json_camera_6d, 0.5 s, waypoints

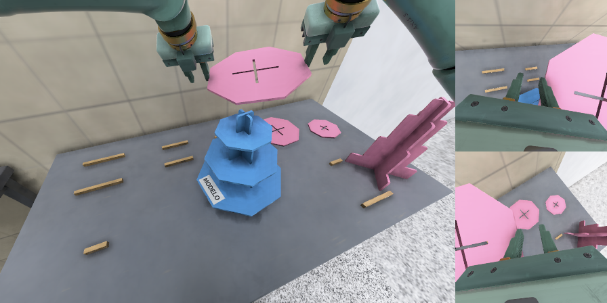R 221 -227 400, 17 20 97, 99 -8 -15, 33. L -78 -204 442, 11 20 97, 99 -8 -9, 33. Base. Head 0 46. Camera 466, 0 -70 -72
{"right": {"position": [0.221, -0.227, 0.400], "rotation": [-0.042, -0.977, 0.211, 0.985, -0.076, -0.154], "gripper": 0.033}, "left": {"position": [-0.078, -0.204, 0.442], "rotation": [-0.060, -0.977, 0.206, 0.993, -0.080, -0.092], "gripper": 0.033}, "base": [0.000, 0.000, 0.000], "head": [-0.001, 0.798]}

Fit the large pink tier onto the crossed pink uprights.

{"right": {"position": [0.210, -0.225, 0.400], "rotation": [-0.047, -0.976, 0.214, 0.990, -0.074, -0.119], "gripper": 0.036}, "left": {"position": [-0.067, -0.204, 0.438], "rotation": [-0.061, -0.976, 0.208, 0.988, -0.089, -0.129], "gripper": 0.036}, "base": [0.006, -0.007, -0.016], "head": [0.000, 0.798]}
